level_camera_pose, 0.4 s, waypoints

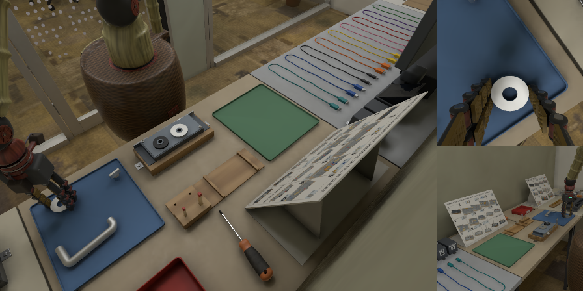R -438 633 329, 0 100 0, -100 0 -7, 51. Base. Camera 1479, -1 77 63, 100 1 0
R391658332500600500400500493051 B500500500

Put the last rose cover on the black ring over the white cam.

R396650336500600500400500494041
